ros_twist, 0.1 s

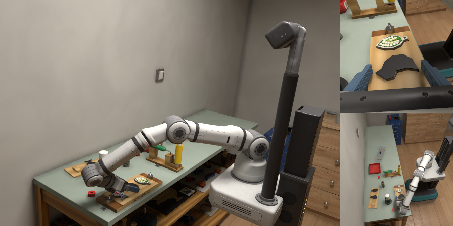R 463 391 845, -10 -85 -52, -99 12 0, 96. Base. Camera -323 1311 1564, 52 -80 -29, -82 -56 8

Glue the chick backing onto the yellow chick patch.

twist: {linear: {x: 0.001, y: 0.000, z: 0.023}, angular: {x: 0.00, y: 0.00, z: 0.00}}
gripper: {position: 0.102}
cmd_vel: {linear: {x: 0.000, y: 0.000}, angular: {z: 0.00}}
